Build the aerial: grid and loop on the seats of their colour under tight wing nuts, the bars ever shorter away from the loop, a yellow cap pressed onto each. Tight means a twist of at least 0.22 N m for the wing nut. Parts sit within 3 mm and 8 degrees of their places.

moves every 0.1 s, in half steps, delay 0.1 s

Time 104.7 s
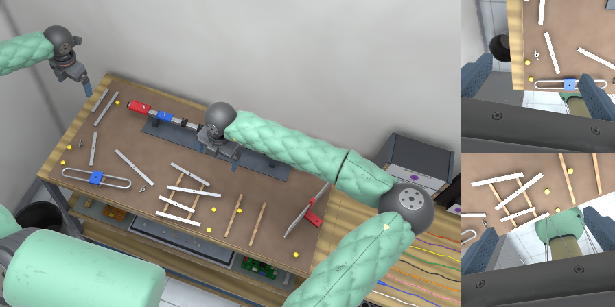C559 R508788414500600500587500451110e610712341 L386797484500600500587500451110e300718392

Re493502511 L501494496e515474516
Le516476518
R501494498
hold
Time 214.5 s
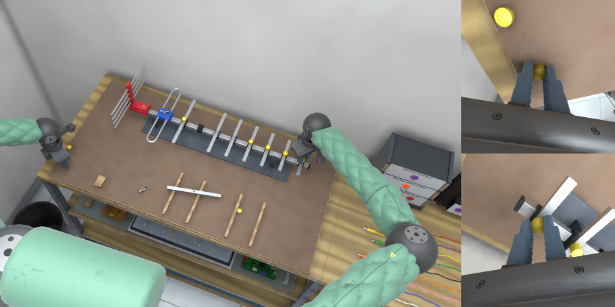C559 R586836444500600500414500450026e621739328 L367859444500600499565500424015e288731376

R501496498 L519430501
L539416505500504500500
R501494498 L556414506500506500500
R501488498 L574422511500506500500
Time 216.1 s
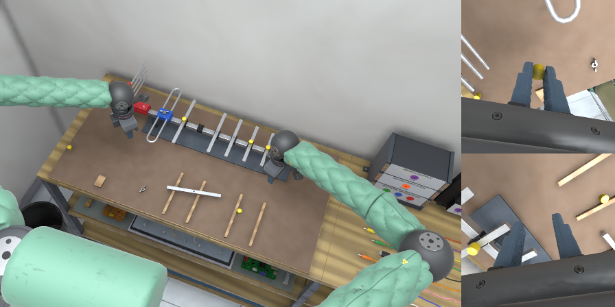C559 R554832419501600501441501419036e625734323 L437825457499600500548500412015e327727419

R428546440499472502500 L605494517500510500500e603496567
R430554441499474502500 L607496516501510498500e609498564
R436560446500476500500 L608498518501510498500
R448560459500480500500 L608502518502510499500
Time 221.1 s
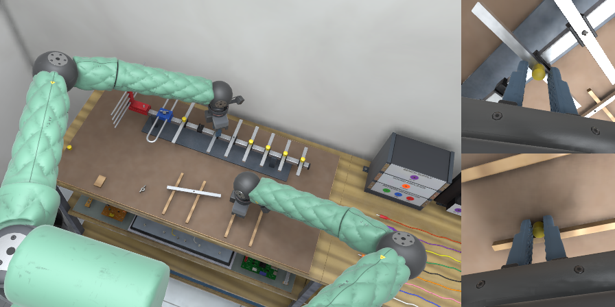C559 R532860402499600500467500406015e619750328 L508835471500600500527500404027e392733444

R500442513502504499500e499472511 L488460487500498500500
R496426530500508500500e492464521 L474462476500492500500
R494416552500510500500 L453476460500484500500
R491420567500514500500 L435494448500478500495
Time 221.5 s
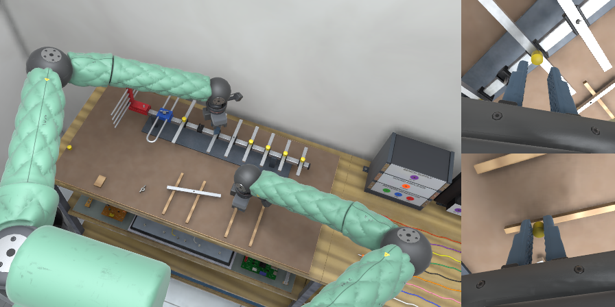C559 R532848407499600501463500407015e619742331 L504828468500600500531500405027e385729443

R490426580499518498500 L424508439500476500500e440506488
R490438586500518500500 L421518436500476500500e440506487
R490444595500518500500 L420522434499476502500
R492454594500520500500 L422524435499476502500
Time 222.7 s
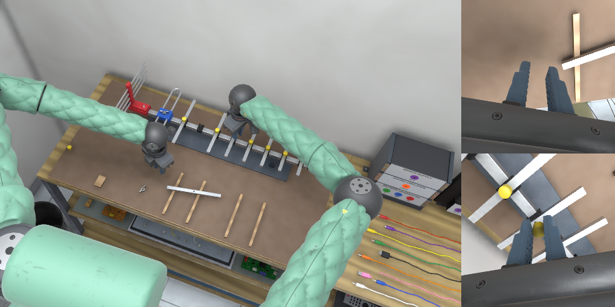C559 R526827463500600500430500428015e591738359 L455845430500600500576500435022e339736426

L444532452500482500500
L460528464500486500500e479512485
L477524480
L491514490500496500500
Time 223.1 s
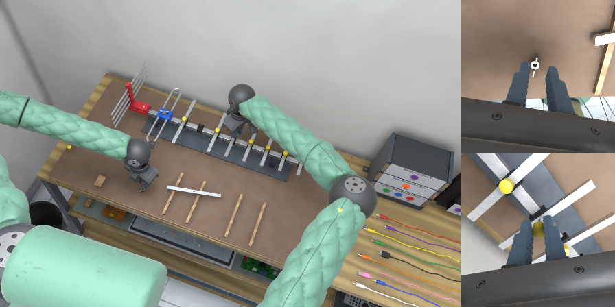C559 R526828464500600500430501429015e590738359 L444852421500600500583500444022e332739422

L497504497
hold
hold
hold
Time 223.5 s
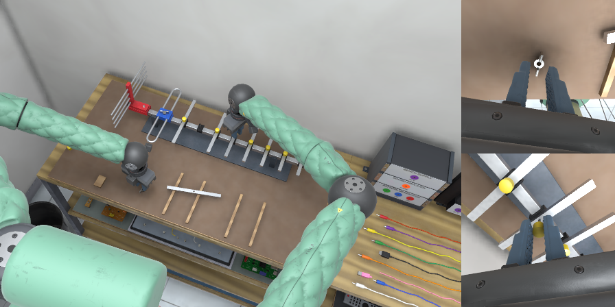C559 R526829464500600500430500429015e590738359 L443854420500600500584500446022e331739421

hold
hold
R501496496
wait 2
R501496498
hold
L501498496
R498502499 L501504496
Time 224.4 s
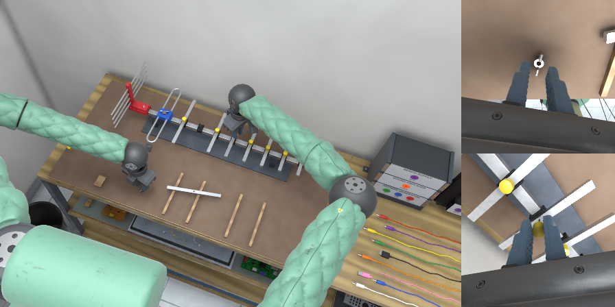C559 R526828464500600500430500429015e591738359 L443854420500600500584500445022e332739421

R496508501 L501510498
R496510501499502502500 L501514498
R496510501 L501516498
R498510501500500500500 L501514496
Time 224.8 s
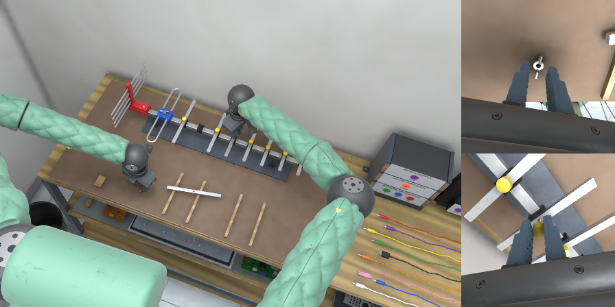C559 R525830465499600500429499429015e589740360 L443857420500600500584500445022e333741422

R499510498 L501508498
R501508496 L501502498
R501508496 L501498496500500500478
R501510496
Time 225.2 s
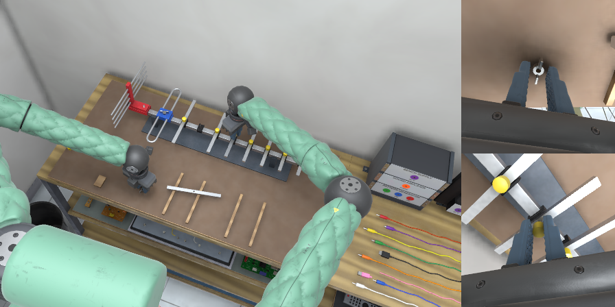C559 R525833465500600500430500429015e588742360 L443859420500600500584500445022e333741422

R499510496
hold
R501500498
hold
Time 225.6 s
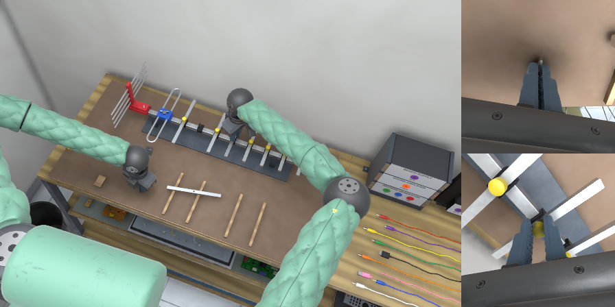C559 R525835465500600500430500429015e588743360 L443859420500600500584500446003e333741422

hold
R501498496500500500512 L501486498
L500472500
L500448508500504500500
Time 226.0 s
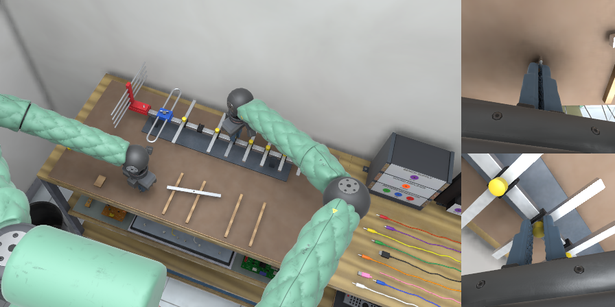C559 R525835465500600500430499429027e588743360 L443856420500600500584500445003e332741422

L499428519501510502500e491468498
L499412538501518502500e489458497
R501494498 L499410554500526500500e491458497
R501484498 L498420571500532500500
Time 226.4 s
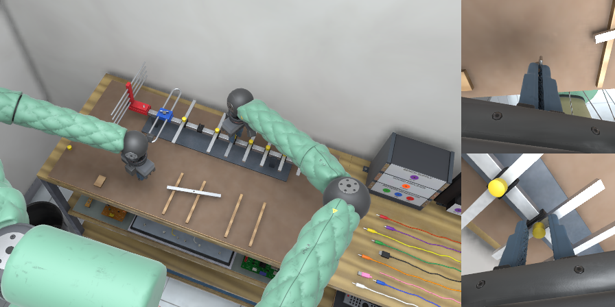C559 R525835465500600500430500429027e588742360 L443840428500600500576500435003e328732420

R499474498 L497434582500536500500
R499462496 L497444588500540500500
R495460489500498500505 L496456587500540500500
R485466471500490500500 L498466584501538502500
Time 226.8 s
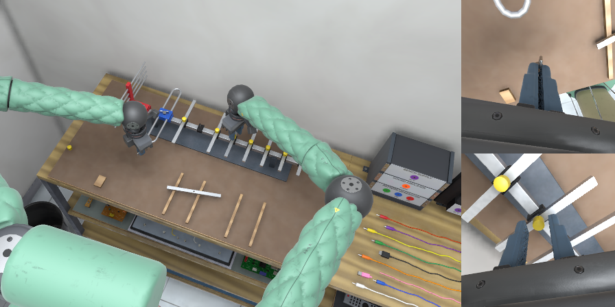C559 R524829464500600500430500429032e589739359 L442828447500600499555499417003e327728419

R472476448500480500500 L498470586502538501500e527486521
R459488425502472499500 L498476586502540499500e531488520
R448498409500466500500 L496480587502540499500e533496521
R444508402500462500500 L495484583500540500500e536498523
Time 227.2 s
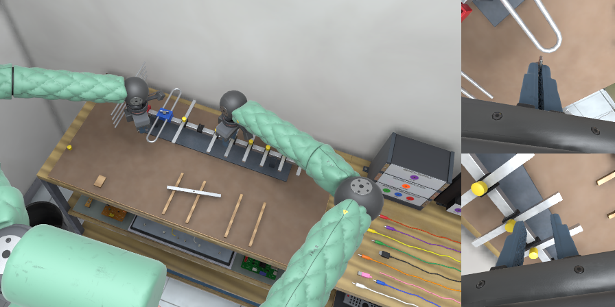C559 R516826450500600500445500417032e595736356 L442824466500600499529499404003e330725421

R444520402500462500500 L496490585500540500500e539502526
R445532406498464501500 L498494584502538499500e543502527
R446542408498466501500 L498498584502538499500e546504528
R452556416500468500500 L497500576502534499500e546508528
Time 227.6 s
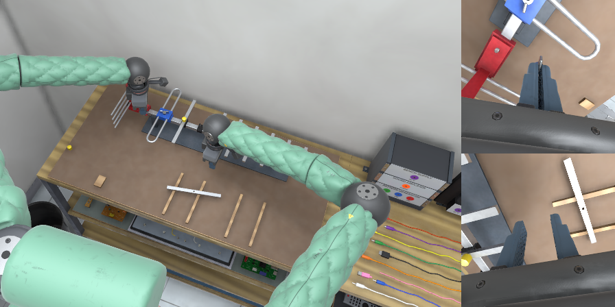C559 R504833430500600500469500405032e597738354 L441823485500600499501499400003e336724425

R458566427500472500500 L500502563502528499500e543508525
R468574443498478501500 L498506542502520501500
R481570464501486502500 L500506523502512501500
R490554480 L500502508500506500500
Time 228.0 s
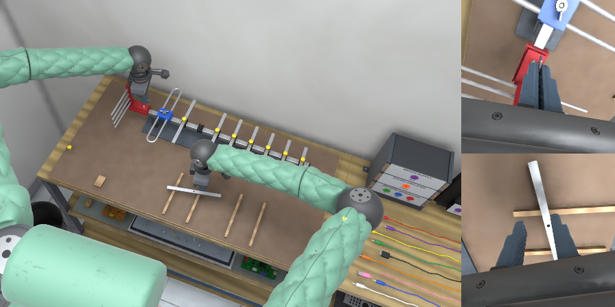C559 R497849419500600500486500401032e596747354 L440825495500600500485500401003e341725428

R497532490500498500500 L500498500500502500500
R499514496
hold
hold
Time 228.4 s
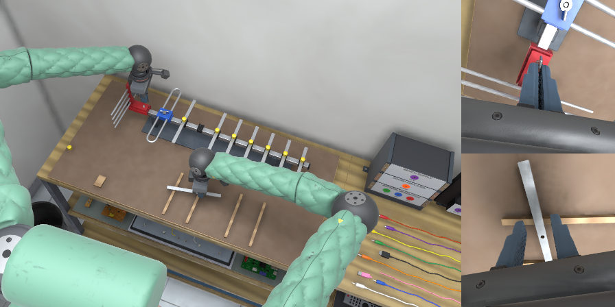C559 R496854418500600500487500401032e595750354 L440825496500600499484499401003e341725428

hold
hold
hold
L503494495
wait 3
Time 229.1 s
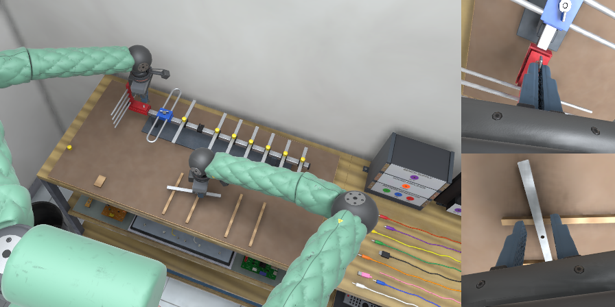C559 R497854418500600500487500401032e595750354 L441825495500600499484499401003e341725428

R499504498 L495500497
R499510498 L493502498
R499514498 L491508498
R501516498 L491510498502500499500
R501514498 L493512498
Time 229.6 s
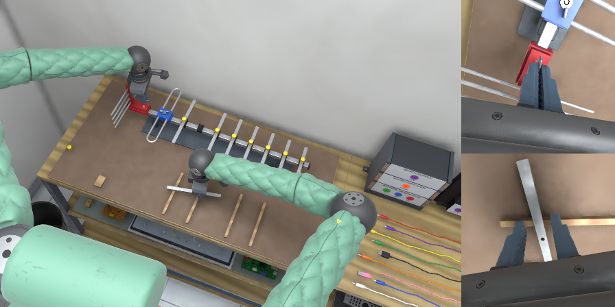C559 R496856418500600500486500401032e594752354 L439827496500600500484500401003e340726428

R501508498 L497510497
R501502498 L499508496
R501500496500500500468 L501508496
L501508498
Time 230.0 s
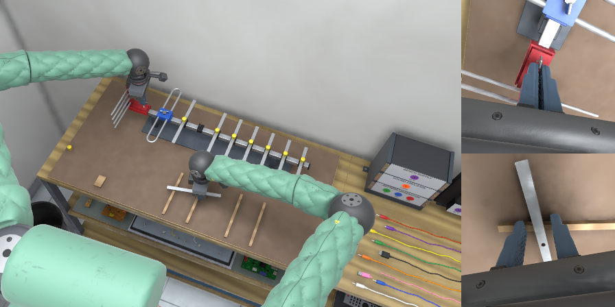C559 R496859418500600500487500401032e594753354 L438830496500600500484500401003e340727428

L501508498
L499508498500506500500
L499508498500512500500
R501496498 L501502498500514500500
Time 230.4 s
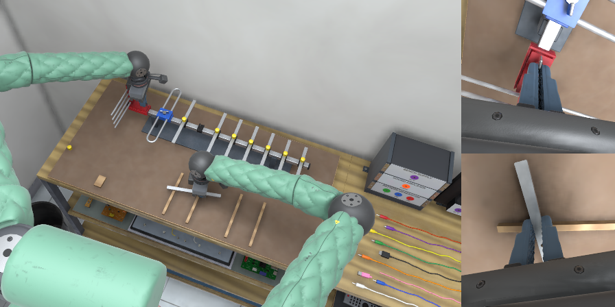C559 R496859418500600500487500401011e594753354 L438832496500600500481500402003e341728428

L501500498500514500500
hold
hold
hold
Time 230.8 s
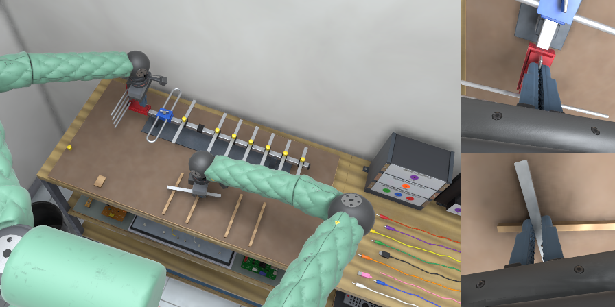C559 R496859418500600500487500401011e593753354 L438832496500600500474500403003e341728428

R499486498 L501500498500502500535
R499472498e496484507
R501450502500498500500 L501500498502500499500
R502428506500494500500 L499496496
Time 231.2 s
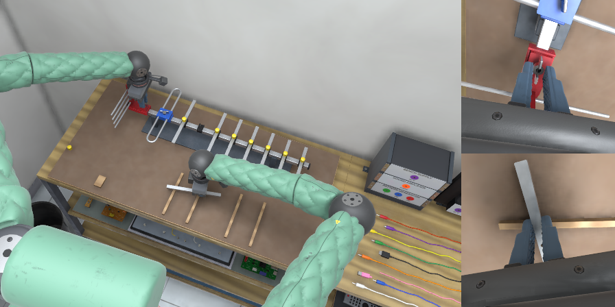C559 R496855418500600500487500401011e594749354 L439832496500600500473500404036e341729428

R502414520500486500500 Le515498508
R500410535500476500500 L502494493
R500422548500468500500 L511492486502500506500
R502438556500464500500 L516494476501500510500
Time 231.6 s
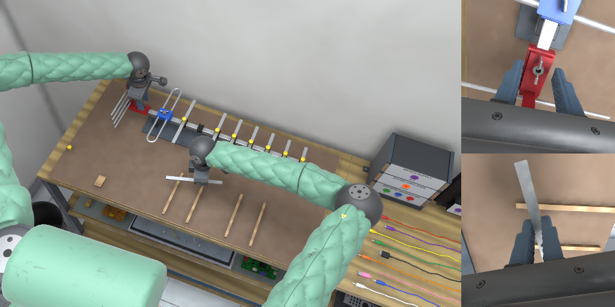C559 R497838424500600500500500400011e594738356 L439832495500600501474500404038e342727428

R504454562500462500500 L521496467501500512500
R502466558500464500500 L518496463503500512500
R500472556500464500500 L501496462506500513500
R501474558502462499500 L483496465505500511500
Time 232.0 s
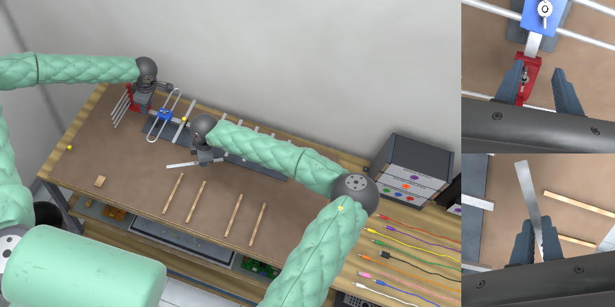C559 R497829437500600499527500404011e589734360 L442832489491600503474500404038e344726430

R501480558502462499500 L467496474502500508500
R502484556502464499500 L457496488
R502490558500464500500 L456496507e493498498
R501492558500462500500 L463496522
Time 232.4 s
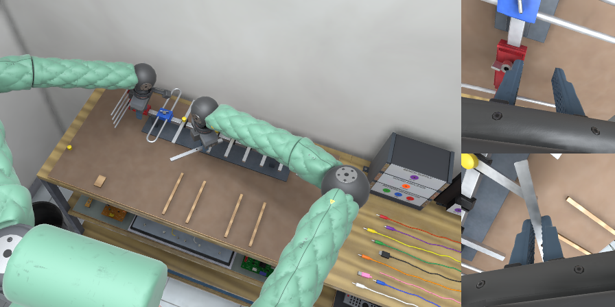C559 R497826451500600500553500415011e582734365 L435832486487599504473501404038e339726427

R503494558502462501500 L482496532
R503498560502462501500 L500498534
R505500559500462500500 L521498527
R502502558500462500500 L537496518
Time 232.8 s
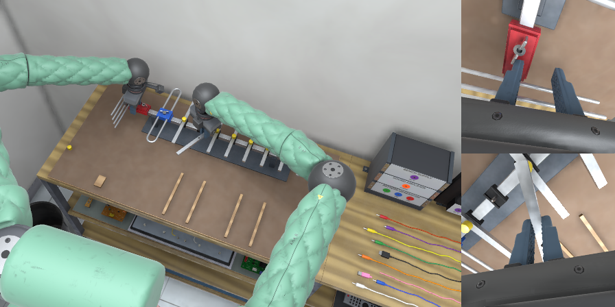C559 R497826464500600500574500433011e574736369 L432832492487599504473500404037e341726428

R502504556502464499500 L544496501
R502506556502464499500 L545494484
R502506548502468499500 L535494469
R501508539502472499500 L520496461
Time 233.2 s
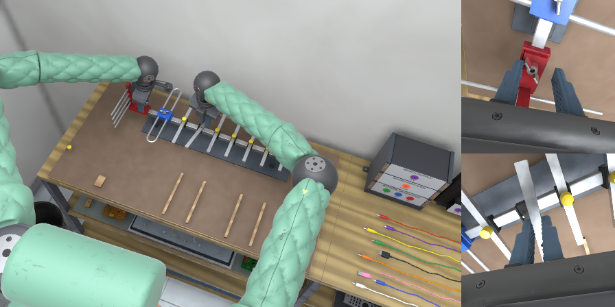C559 R498828477500600499589500455011e565739373 L440832493487599504474500404038e346726431

R499508525502480499500 L501496460e505502503
R500508513502490499500 L482496466e493502496
R501504504 L464496477e486502494
L456496492
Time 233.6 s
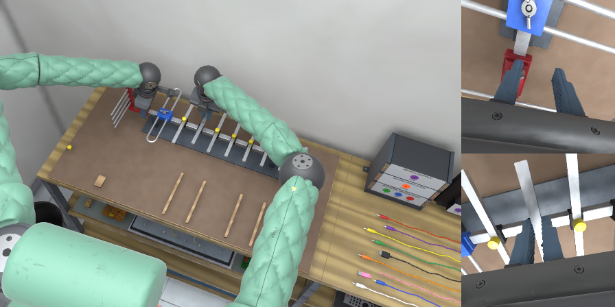C559 R498830482500600500594500467011e560741375 L440832486487599505473501404038e342725429

R501496498 L460496512
L464498525
L482498532
L503498532
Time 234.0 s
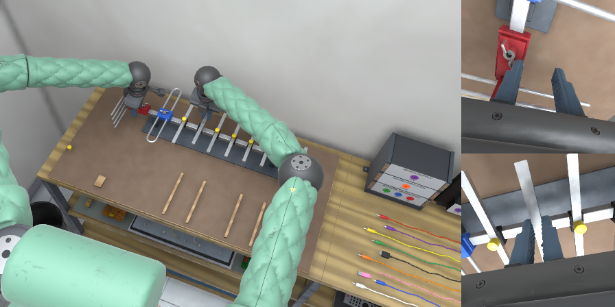C559 R498830482500600500594500466011e560742375 L431832489487599504473500404037e339726427

L524496526
L538496516
L545494497
L544496481e544502522
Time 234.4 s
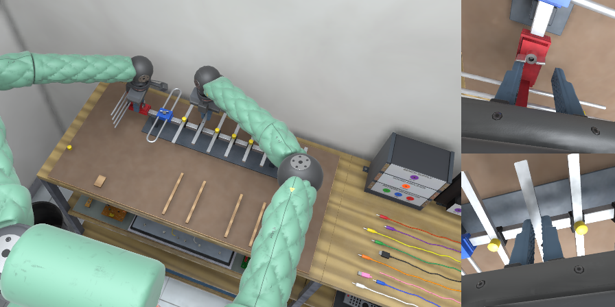C559 R498830482500600500594500466011e560742375 L436833494487599504474500404037e345726430

L532496468
L516494462
L495494462
R499496496500498500500 L478496467
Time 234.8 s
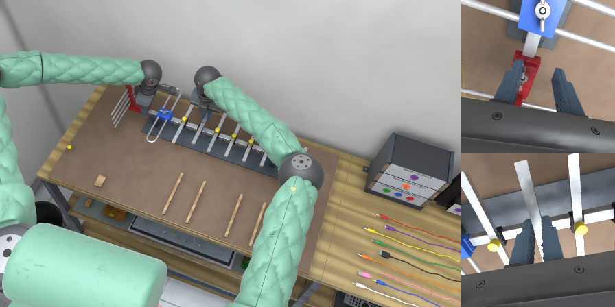C559 R498830482500600500594500466011e560742375 L442832488487599504474501404038e345726430

L463498480
L455498497
L460496514
L466498525
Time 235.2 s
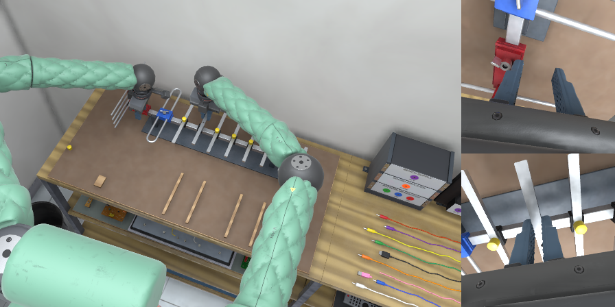C559 R498830482500600500594500467011e560742375 L435832486487599504473501404038e339726427

L483496520
L495496506
hold
hold
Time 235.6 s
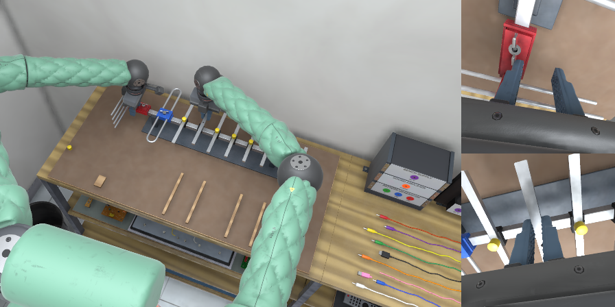C559 R498830482500600500594500467011e560742375 L431833489487599504473500404037e338726426

hold
hold
hold
R501494496
hold
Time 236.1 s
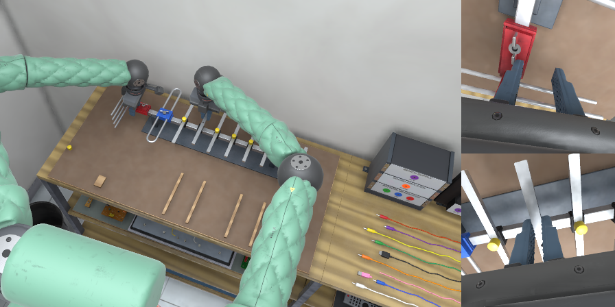C559 R498830482500600500594500467011e560742375 L431833489487599504474501404037e338726426

hold
hold
R496500499 L506496513e530500518
R490504501 L514496525
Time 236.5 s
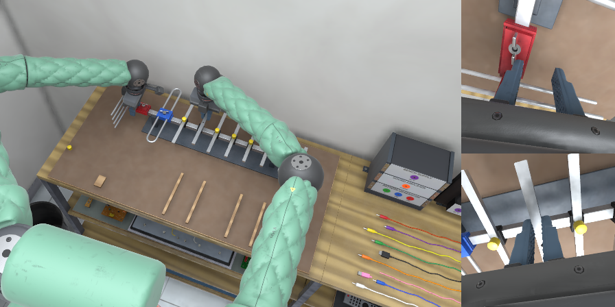C559 R497830482500600500594500467011e560742375 L431833490487599504474500404037e339726427

R488506501 L528496525
R490504501 L537496514
R494506500 L546496495
R499506496 L544496479
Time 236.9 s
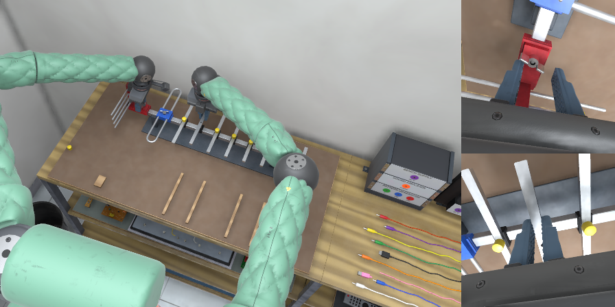C559 R495832483500600500594500467011e557743376 L438833494487599504474500404038e346726430

R501510496 L530496466
R501512496 L513496461
R497518497 L491496461
R497520497 L474496468e488500495
